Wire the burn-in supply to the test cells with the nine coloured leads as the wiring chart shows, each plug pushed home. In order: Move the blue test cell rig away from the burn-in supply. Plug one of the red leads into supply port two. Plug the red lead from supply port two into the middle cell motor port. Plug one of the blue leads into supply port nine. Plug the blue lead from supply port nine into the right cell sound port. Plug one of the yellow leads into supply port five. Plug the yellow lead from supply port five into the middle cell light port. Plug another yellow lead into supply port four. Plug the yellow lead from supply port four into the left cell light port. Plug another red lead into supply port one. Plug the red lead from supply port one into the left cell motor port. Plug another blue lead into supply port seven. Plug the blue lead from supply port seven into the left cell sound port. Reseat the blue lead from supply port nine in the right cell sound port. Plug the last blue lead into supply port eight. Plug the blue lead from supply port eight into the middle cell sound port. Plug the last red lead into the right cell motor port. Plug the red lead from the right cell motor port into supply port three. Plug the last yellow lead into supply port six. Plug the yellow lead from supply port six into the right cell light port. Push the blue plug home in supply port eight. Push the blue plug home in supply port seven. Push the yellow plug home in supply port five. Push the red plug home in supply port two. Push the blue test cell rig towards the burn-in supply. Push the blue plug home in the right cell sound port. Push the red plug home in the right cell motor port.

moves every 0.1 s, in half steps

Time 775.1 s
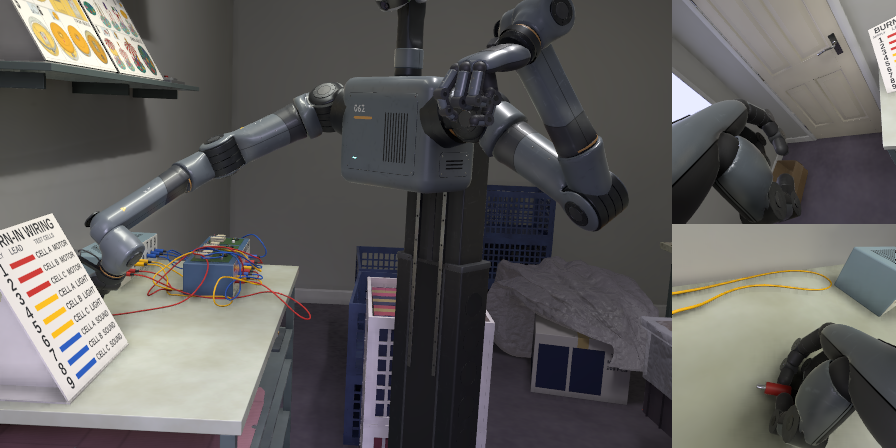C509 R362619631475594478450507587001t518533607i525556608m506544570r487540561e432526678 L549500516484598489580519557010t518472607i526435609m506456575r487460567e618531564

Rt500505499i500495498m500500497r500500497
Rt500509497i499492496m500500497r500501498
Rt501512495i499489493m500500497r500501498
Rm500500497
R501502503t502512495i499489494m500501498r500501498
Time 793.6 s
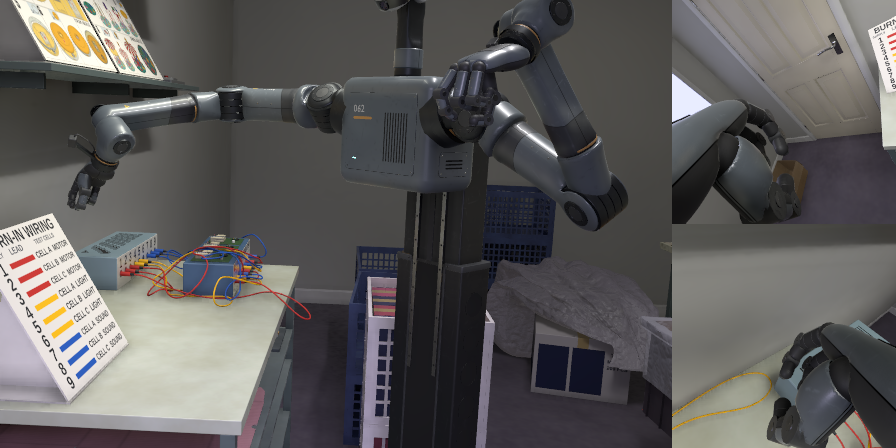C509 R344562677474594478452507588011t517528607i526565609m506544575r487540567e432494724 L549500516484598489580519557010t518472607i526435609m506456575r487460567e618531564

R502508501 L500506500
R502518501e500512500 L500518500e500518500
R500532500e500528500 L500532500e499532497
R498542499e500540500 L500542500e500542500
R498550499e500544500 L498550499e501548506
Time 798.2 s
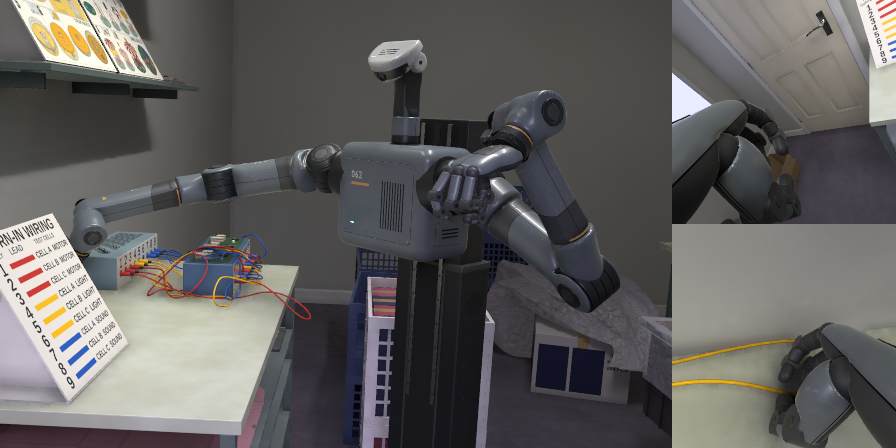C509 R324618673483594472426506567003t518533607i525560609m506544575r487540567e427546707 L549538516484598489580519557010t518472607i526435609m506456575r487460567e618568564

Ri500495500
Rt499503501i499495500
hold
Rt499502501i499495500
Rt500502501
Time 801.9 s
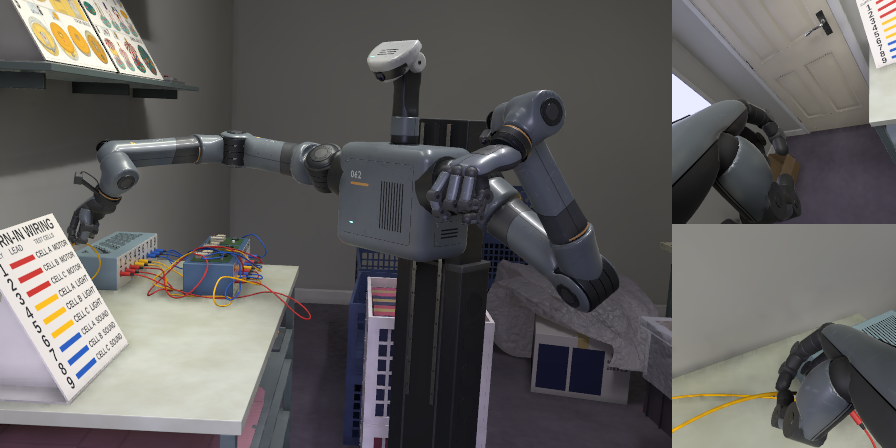C509 R347581673477594476443507582000t518538608i524551610m506545563r486543556e435523727 L549538516484598489580519557010t518472607i526435609m506456575r487460567e618568564

R555442504499516497500
R559446502498518499500
R566450499500518500500
R570458497501520498500
R574466495499522497500
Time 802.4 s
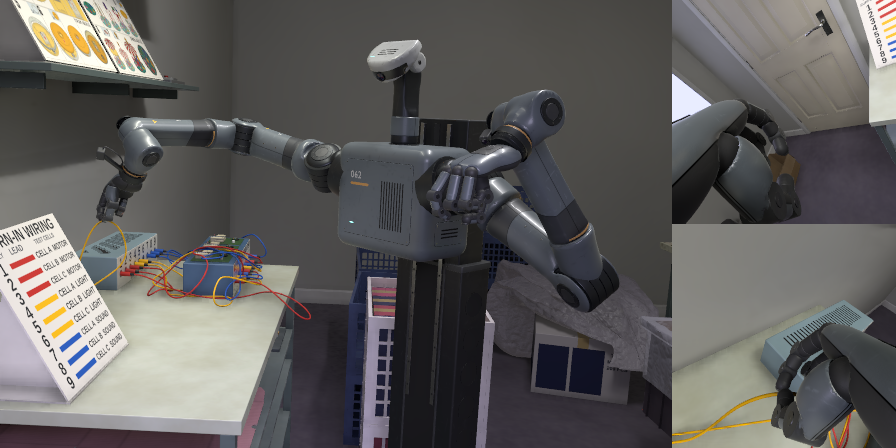C509 R364568674473594480457507590000t518538608i524551610m506545563r486543556e439515732 L549538516484598489580519557010t518472607i526435609m506456575r487460567e618568564

R578474493499522497500t501507496
R576480491501522498500
R568486493500520500500
R555488494500516500500
R531494497501510498500
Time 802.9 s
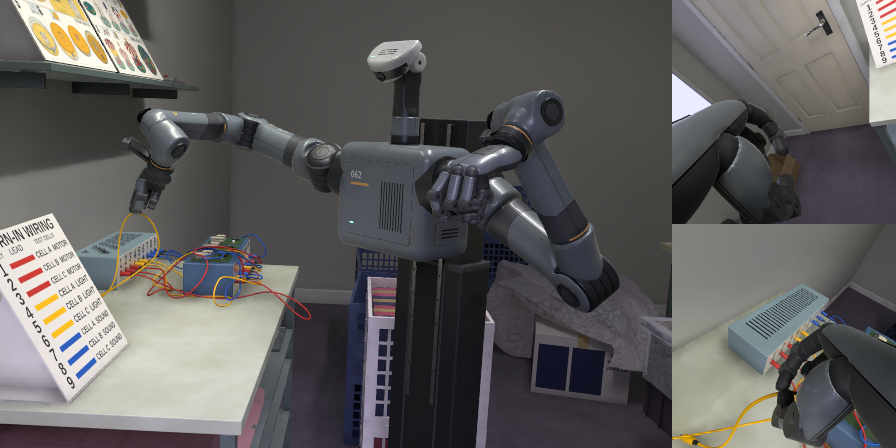C509 R383563673469594485474507596000t517538608i524551610m506545563r486543556e442512734 L549538516484598489580519557010t518472607i526435609m506456575r487460567e618568564

hold
Rt501506497
Rt501504498i500495497
Rt500503498m500499501r500499501
Rm500499502r500499502
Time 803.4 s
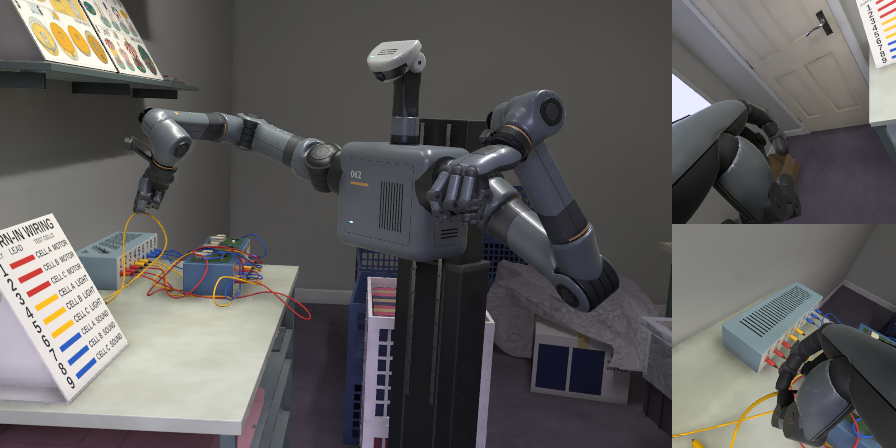C509 R384563673470594486476507597000t517538608i524551610m506545563r486543556e441513734 L549538516484598489580519557010t518472607i526435609m506456575r487460567e618568564

Rm500499503
Ri500496497r500499502
hold
hold
hold
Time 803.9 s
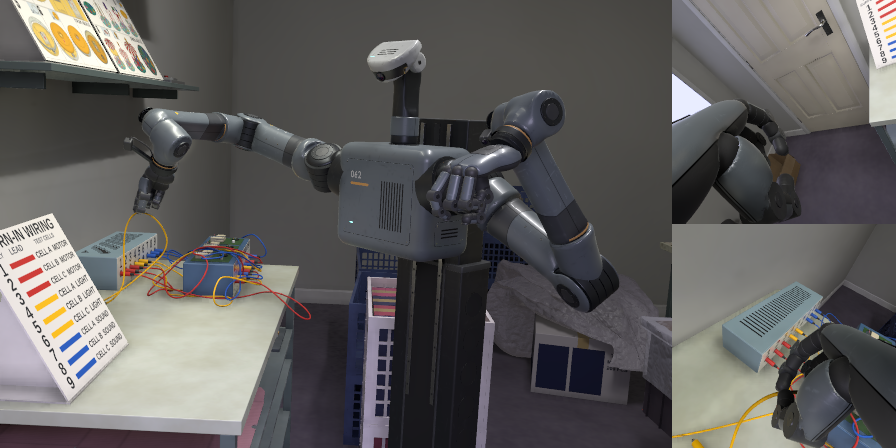C509 R384563673470594486476507597000t517537607i524550609m506544566r487541559e441513734 L549538516484598489580519557010t518472607i526435609m506456575r487460567e618568564

hold
hold
hold
hold
hold
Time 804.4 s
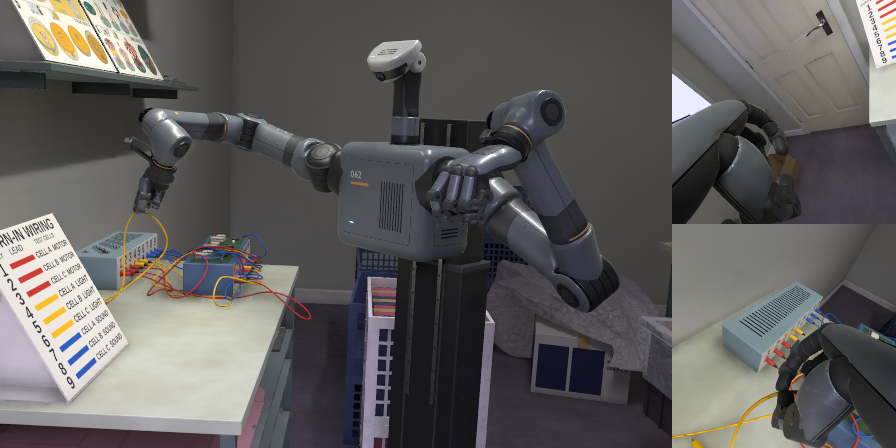C509 R384563673470594486476507597000t517537607i524550609m506544566r487541559e441513734 L549538516484598489580519557010t518472607i526435609m506456575r487460567e618568564

hold
hold
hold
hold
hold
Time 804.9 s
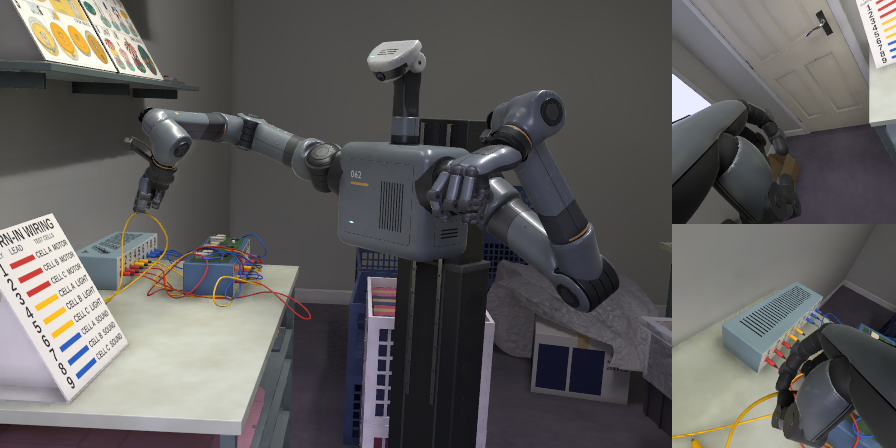C509 R384563673470594486476507597000t517537607i524550609m506544566r487541559e441513734 L549538516484598489580519557010t518472607i526435609m506456575r487460567e618568564

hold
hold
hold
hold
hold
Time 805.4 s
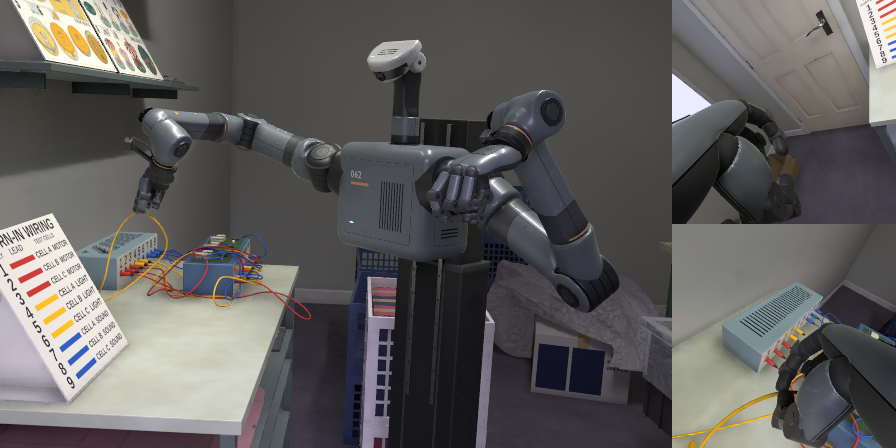C509 R384563673470594486476507597000t517537607i524550609m506544566r487541559e441513734 L549538516484598489580519557010t518472607i526435609m506456575r487460567e618568564

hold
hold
R519516486500502500500
R538532473498506499500
R549544463500510500500
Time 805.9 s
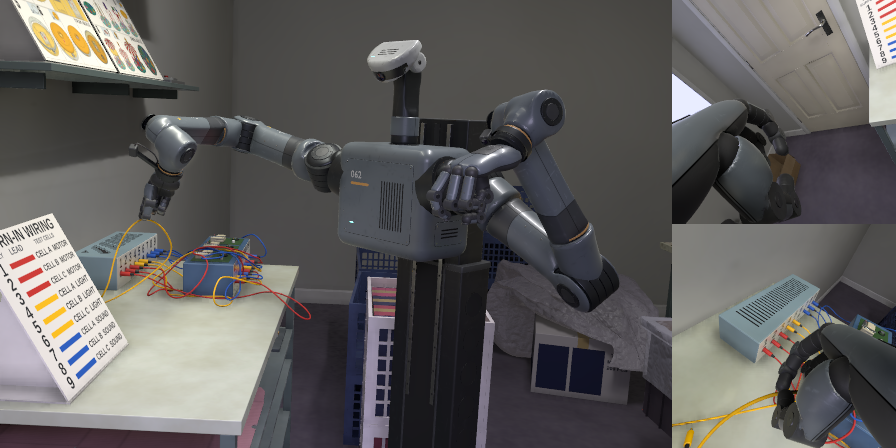C509 R390567669470594486479507598000t517537607i524550609m506544566r487541559e440514732 L549538516484598489580519557010t518472607i526435609m506456575r487460567e618568564

R554550460500512500500
R557552459500510500500
R558550462501510498500
R558550462501512498500e472526459
R557552459500512500500e474508453
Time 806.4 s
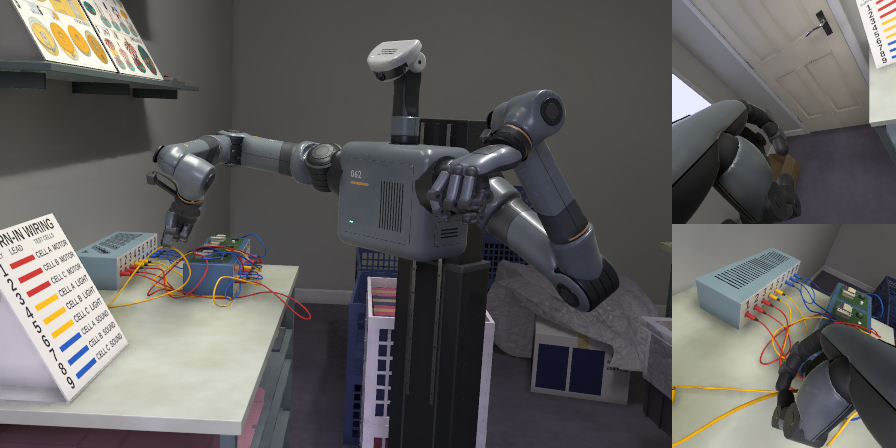C509 R405581659469594490490507599000t517537607i524550609m506544566r487541559e432523723 L549538516484598489580519557010t518472607i526435609m506456575r487460567e618568564

R557550459500510500500e476504447
R558550462498510499500e478504446
R556548468498510499500e481506450
R554548471500510500500t501504498i500495497e482508449
R554548471500510500500t501503499i500496498m500500499r500501499e483506443
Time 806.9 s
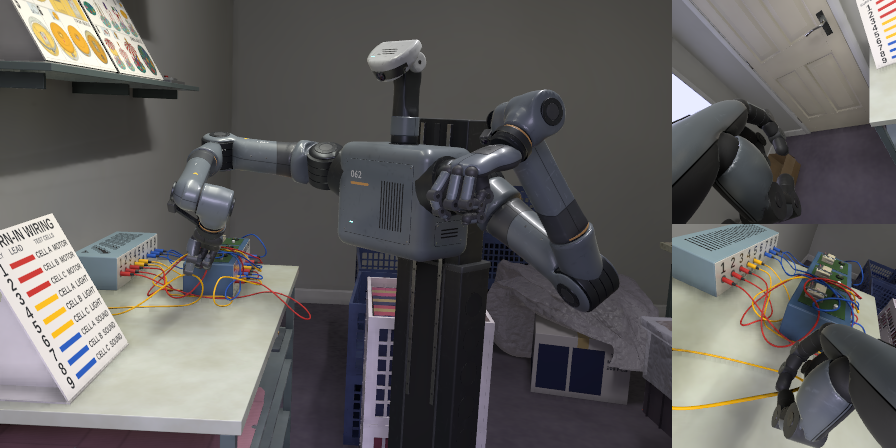C509 R421595650468594493500507600000t517537607i524550609m506544566r487541559e426525709 L549538516484598489580519557010t518472607i526435609m506456575r487460567e618568564

R552548470498512499500e487506438
R552548470498512499500t501504498i500495497e490506437
R554548471501510498500i500496497e492508434
R554548474501510498500t501505498i500495496e494510438
R551548475498510499500
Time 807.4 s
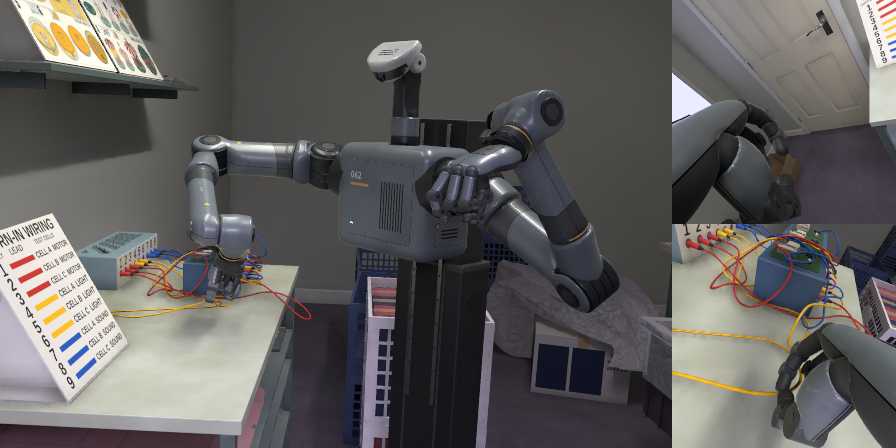C509 R436609642467594497511507599000t517537608i524550609m506544565r487542558e424527691 L549538516484598489580519557010t518472607i526435609m506456575r487460567e618568564

R541548479498508499500t501506498i500494496m500501499r500500499
R531544487498506499500m500501498
R516538494t501505498i500495497
R504530498t501503498i500496497m500500499
R500516500500500500500t500497500i500504499m500499503r500499502
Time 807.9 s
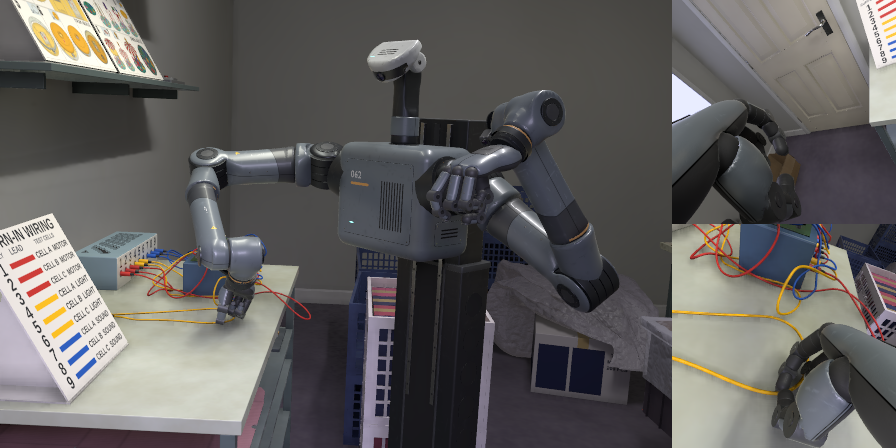C509 R441619640467595498515507599000t517537607i524550609m506545564r487542557e424535683 L549538516484598489580519557010t518472607i526435609m506456575r487460567e618568564

Rt500487502i502517500m500498507r500498506
Rt500479501i502522500m500499507r500498507
Rt500480501i502523500m500500506r500498507
Rt499483500m500501506r500500505
Rt500490499m500500504
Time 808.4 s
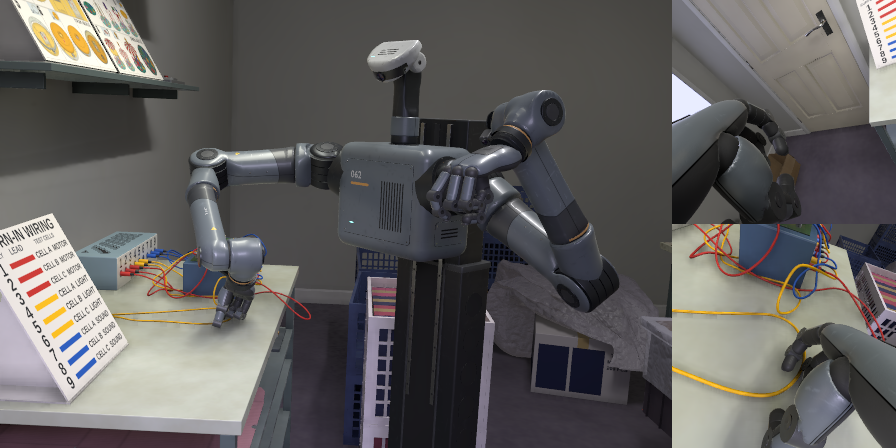C509 R441619640468595498515508599029t517515608i527576609m506544574r487540566e424535683 L549538516484598489580519557010t518472607i526435609m506456575r487460567e618568564

Rt500496499
R500498500
R500482500t500501499
R500464500t500501499
R497456501t500501500e498464503
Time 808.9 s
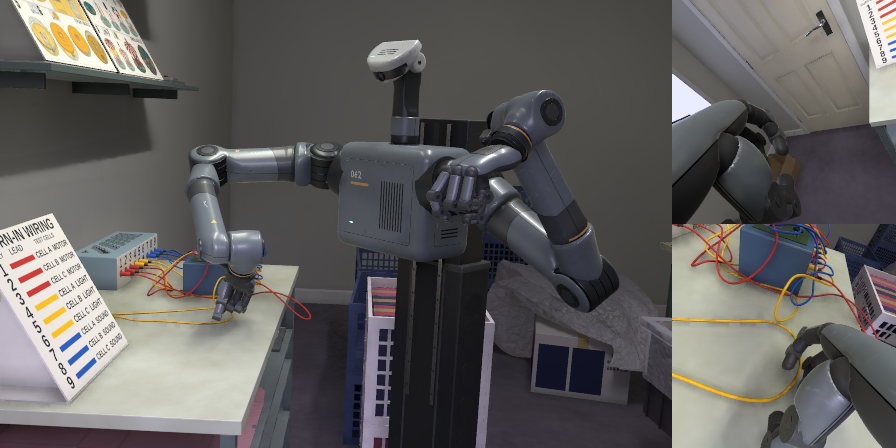C509 R441614640468595498515508599030t518515608i527577609m506544575r487540567e424533684 L549538516484598489580519557010t518472607i526435609m506456575r487460567e618568564

R493456500e499454502 Le500500500
R481450499500496500500e500456510
R472446502500494500500e502458518
R469450503501494498500e503458521
R472458502501496498500e504460515
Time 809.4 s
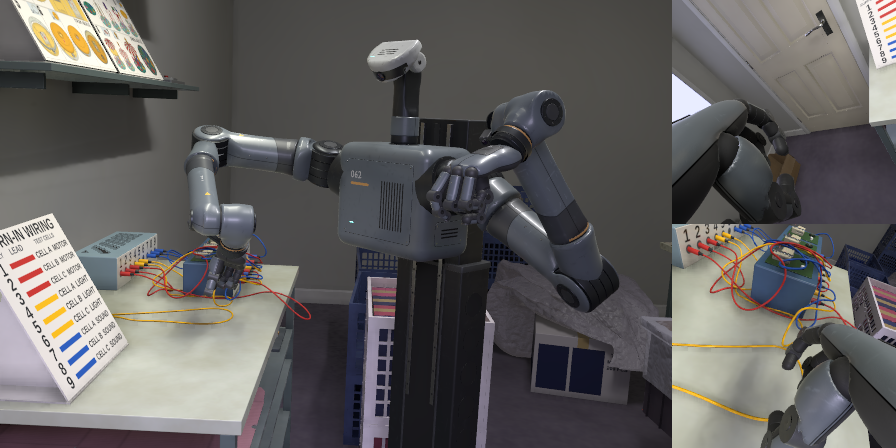C509 R435601640468595496511508599030t518515608i527577609m506544575r487540567e424521688 L549538516484598489580519557010t518472607i526435609m506456575r487460567e618568564

R483476500e504474505
hold
hold
hold
R472494502499498502500t500502499i500497500
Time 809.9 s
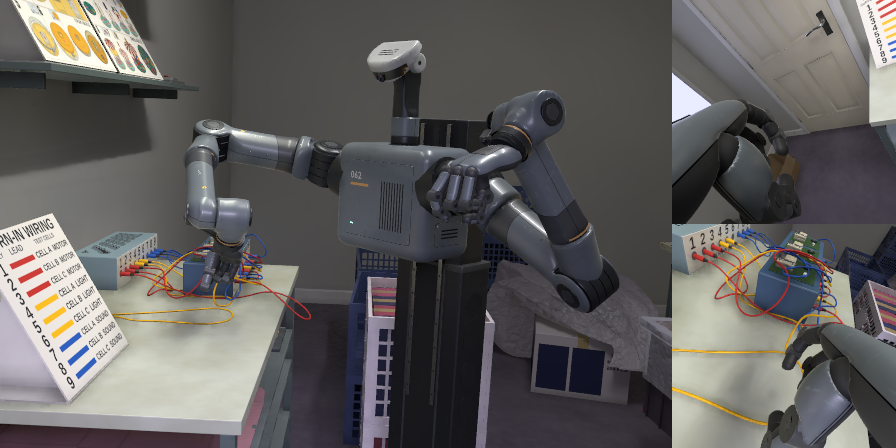C509 R433599640468595496510507599030t518515608i527577609m506544575r487540567e424518688 L549538516484598489580519557010t518472607i526435609m506456575r487460567e618568564

R442486504501496503500t499508499i499492500
R415480505502494501500t500512500i499488500
R395476505502492501500t500503500i500499500
R383474508501492503500t500502500i500499499m500500498r500500498
R380476505499492502500t500499500i500497500m500500501r500500499
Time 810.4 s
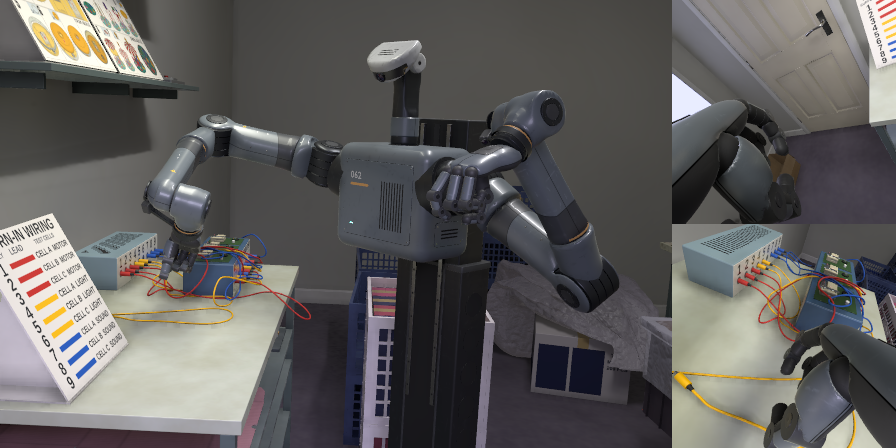C509 R406593641467594495504507600019t517522608i526571609m506544574r487540566e425514695 L549538516484598489580519557010t518472607i526435609m506456575r487460567e618568564

R378480501499494502500t500501500i500495500m500500501
R379488497501494503500t500503500m500500501r500500501
R379498492501492503500t500504500i500498500
R380506488t500504500
R379514485498494503500t500501499i500498499
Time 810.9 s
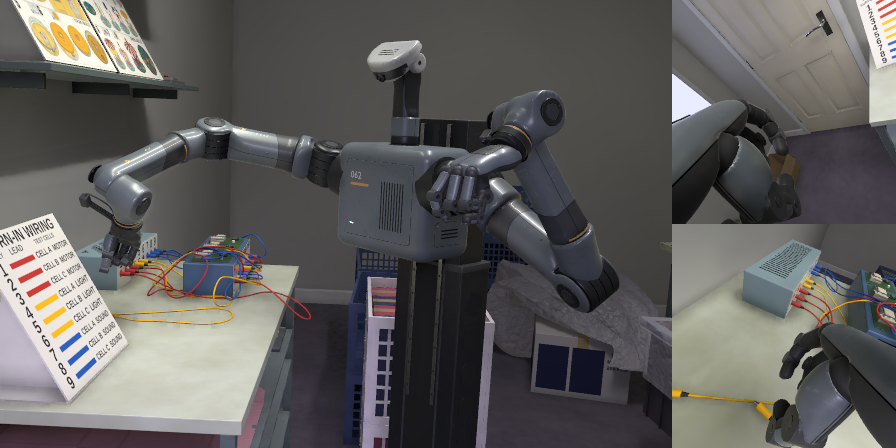C509 R373592639467594493499507600012t517526608i526565609m506544575r487540567e425516691 L549538516484598489580519557010t518472607i526435609m506456575r487460567e618568564

R383522483499492502500t500500499i500499500
R393536483499486502500i500499500
R409550484499478502500t500503499i500497499m500500498r500500498
R439564487502468501500t500500501i500500501m500501500r500499500
R464572492502460501500t500501501i500501501m500500501r500500501
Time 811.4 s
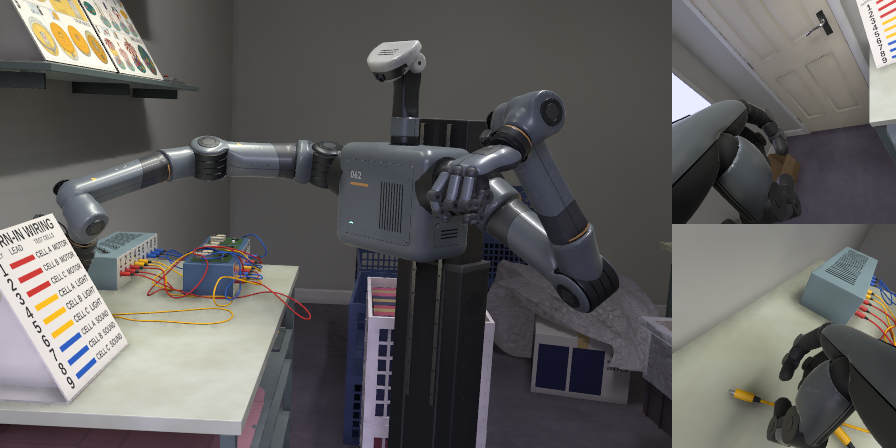C509 R349605635470595487479506597010t517527607i525563609m506544574r487540566e425527677 L549538516484598489580519557010t518472607i526435609m506456575r487460567e618568564

R483562496499464502500m500500501r500500501
R492544497497474501500
R497524498500486500500
hold
hold
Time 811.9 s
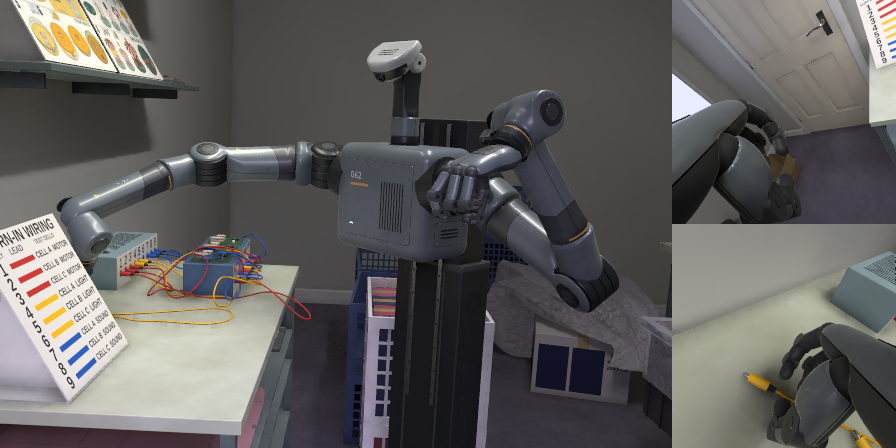C509 R347613634472595483463507593010t517528608i526565609m506544575r487540567e424531678 L549538516484598489580519557010t518472607i526435609m506456575r487460567e618568564

hold
R484508499497502501500
R470518499498504499500
R474524499
R481524499500502500500
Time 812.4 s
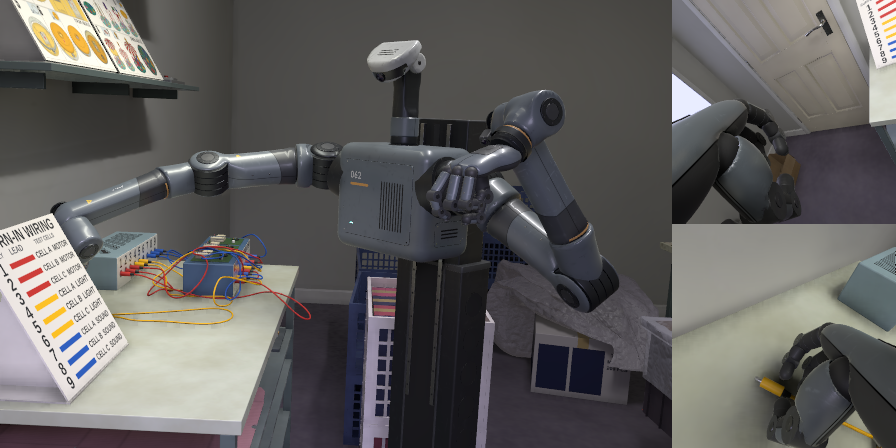C509 R342617634473595482465507594010t517528608i526565609m506544575r487540567e426536673 L549538516484598489580519557010t518472607i526435609m506456575r487460567e618568564

R490518500499502502500
R497516501
R500510500
hold
R500500500
Rt500503500i500497500
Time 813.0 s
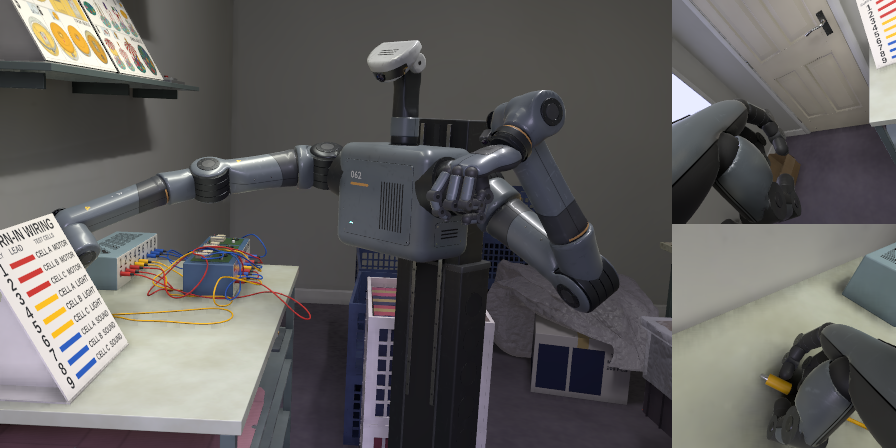C509 R341620634472594482466508594010t517528608i526565609m506544575r487540567e427540670 L549538516484598489580519557010t518472607i526435609m506456575r487460567e618568564

Rt500505500i500494500
hold
Ri500494500
Ri500494500
Rt500501500i500494500
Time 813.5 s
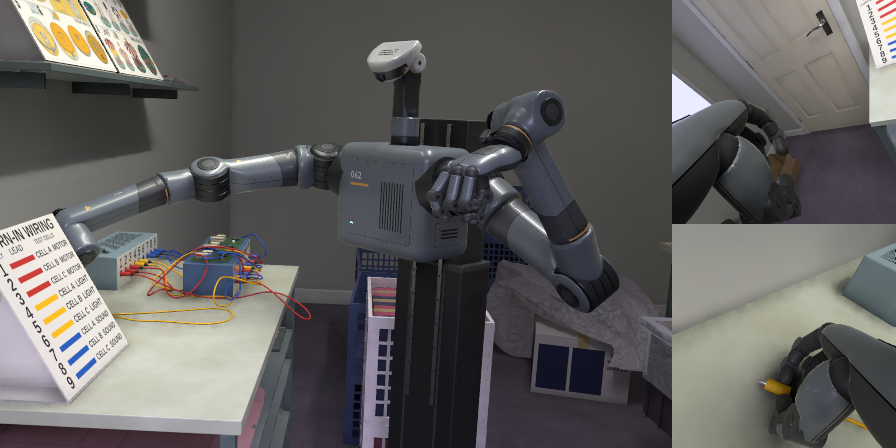C509 R341619634472594482466508594002t517532608i525557610m506544575r487540567e427540670 L549538516484598489580519557010t518472607i526435609m506456575r487460567e618568564

Rt500499499i500499498
Rt501502498i500498497m500500497r500500497
hold
Rt501505499i500496499m500500497r500500497
Rt500504499m500500497r500500497
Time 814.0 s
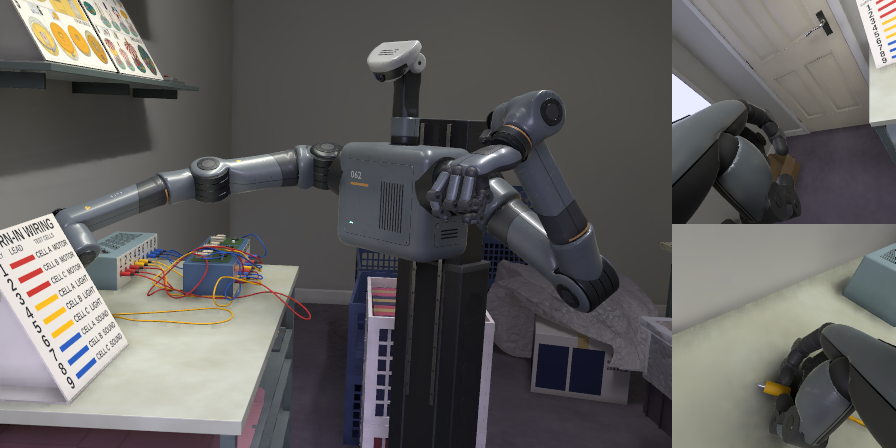C509 R341619634472594482466508594000t518533607i525555608m506544572r487540564e427540670 L549538516484598489580519557010t518472607i526435609m506456575r487460567e618568564

Rm500500497r500500497
Rt500504499m500500497r500500497
Rm500500497r500500497
Rt501505498i500495498m500500497r500501498
Rt502509496i499491495
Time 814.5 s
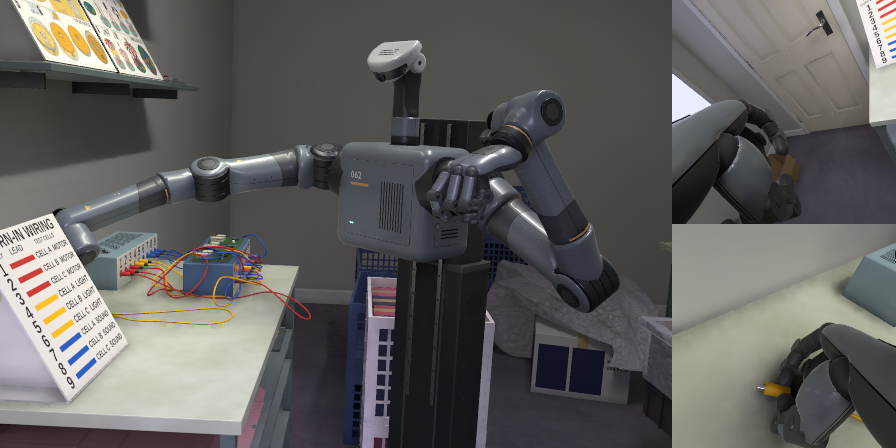C509 R341619634472594482466508594000t517533607i525555609m506544568r487541560e427540670 L549538516484598489580519557010t518472607i526435609m506456575r487460567e618568564

Rt502513494i499488493m500501498r500501499
Rm500501498r500501498
R500498500t503514494i499488493m500501498
R500490500m500500498r500501498
R500478500
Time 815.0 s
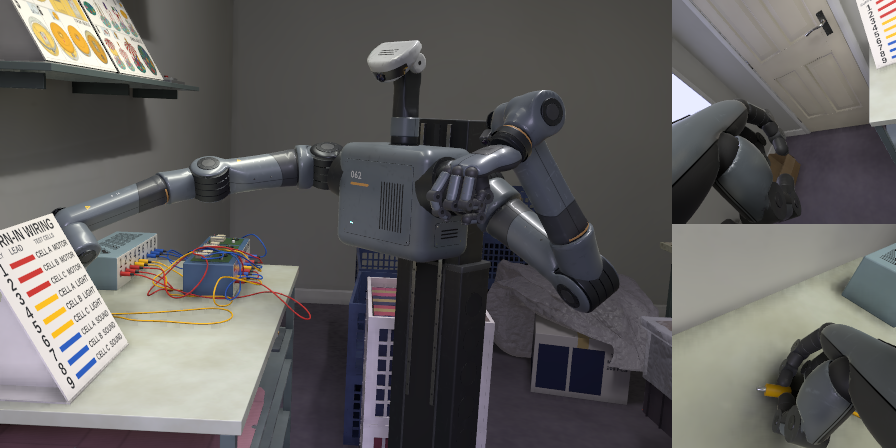C509 R341619633472594482466508594000t516534607i525554609m506545565r487542557e427539671 L549538516484598489580519557010t518472607i526435609m506456575r487460567e618568564

R501464503500502500500
R504452512500506500500
R516446540499518502500
R529442568499530502500
R538438586499536502500
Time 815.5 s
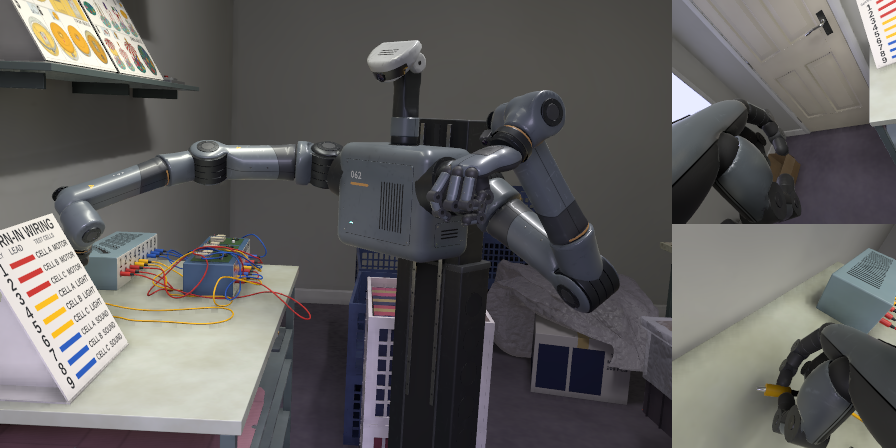C509 R344606642469594486478508597000t516534607i525554609m506545564r486543557e424529681 L549538516484598489580519557010t518472607i526435609m506456575r487460567e618568564

R542434594499538502500
R548430593501532503500e509442586
R553428589501526503500e518442590
R557428587500518500500e528450597
R559426587500512500500e537456598
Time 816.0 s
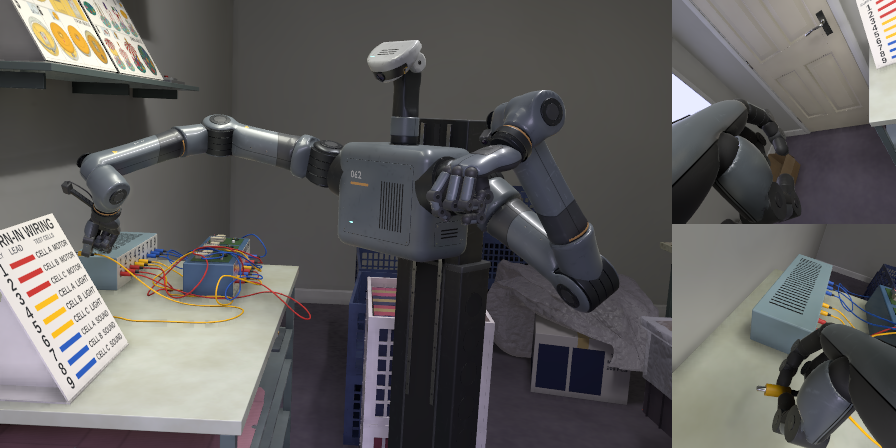C509 R358587666463593494504508600000t516534607i525554609m506545564r486543557e428513707 L549538516484598489580519557010t518472607i526435609m506456575r487460567e618568564

R559426587500512500500
R561428585500512500500
R560432589500510500500
R555438596501510498500t505513493i499487491
R549456606501512498500
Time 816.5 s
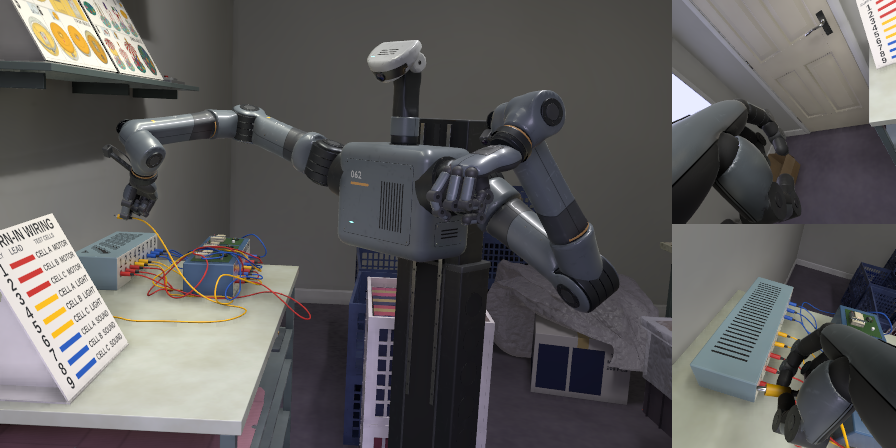C509 R374568691461592497513509599000t516534607i525554609m506545564r486543557e443507733 L549538516484598489580519557010t518472607i526435609m506456575r487460567e618568564

R542472616501512498500
R533490622501512498500
R526502625501512498500
R524510625501510498500e573516550
R523514622499510497500e571516541
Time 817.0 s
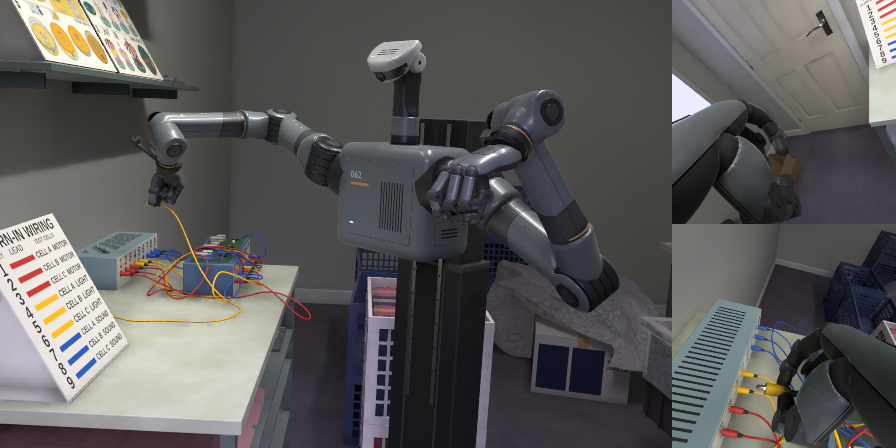C509 R382565724462592501523509597000t516534607i525554609m506545564r486543557e463509751 L549538516484598489580519557010t518472607i526435609m506456575r487460567e618568564

R519524622499510497500e562510530
R510538616502510497500e549506521
R496564599502506497500e520504509
R481588577501502496500e489504498
R477598555e472502491
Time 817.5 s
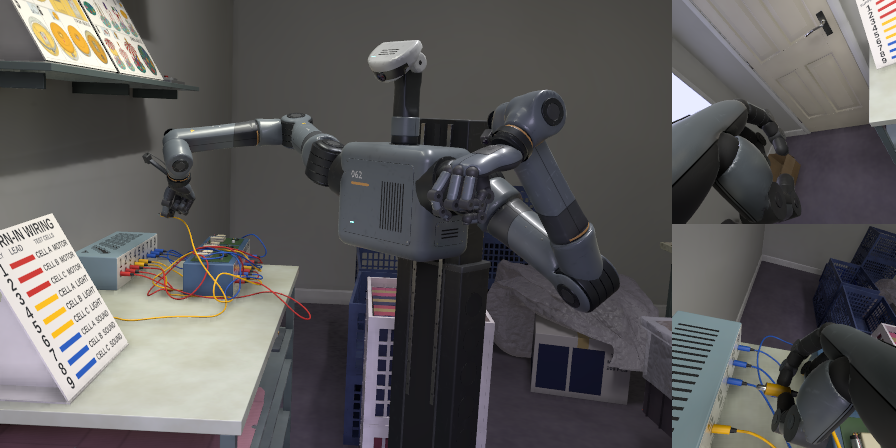C509 R383580752465594503530508595000t516534607i525554609m506545564r486543557e472511755 L549538516484598489580519557010t518472607i526435609m506456575r487460567e618568564

R481596535499496497500e466500486
R490592518497494498500e469500486
R497584508494494498500e470504487
R499572502493492500500
R498556499
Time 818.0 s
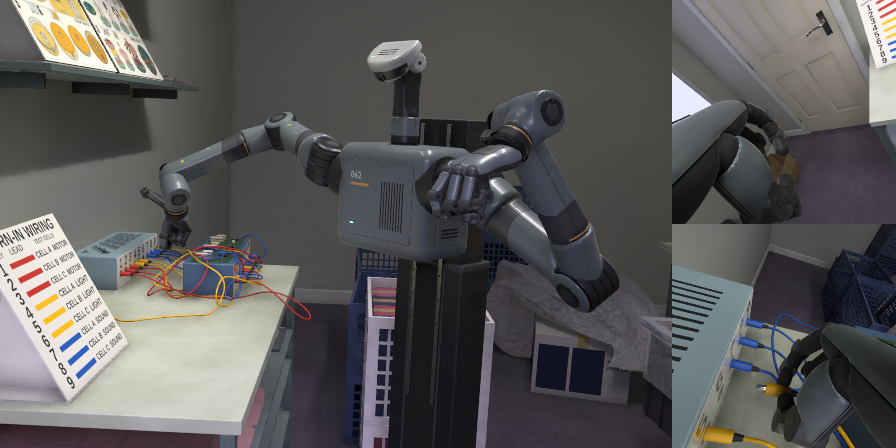C509 R380604757467594498525511596000t516534607i525554609m506545564r486543557e463512751 L549538516484598489580519557010t518472607i526435609m506456575r487460567e618568564

R501532498497496501500
hold
R503498499500500500500
R500498500
hold
